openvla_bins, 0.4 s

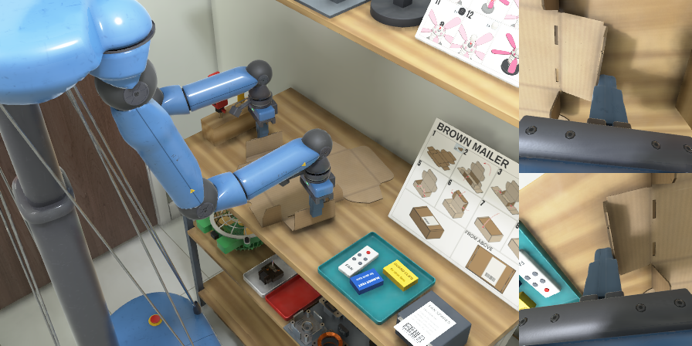R 148 100 1712, 5 75 65, -39 -59 71, 0. L 10 -109 1965, 5 75 66, -39 -59 70, 0. Base. Camera 1282, -5 -75 -65

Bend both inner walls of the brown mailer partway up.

112 93 147 128 128 128 0 143 141 90 128 128 128 0 128 128 128
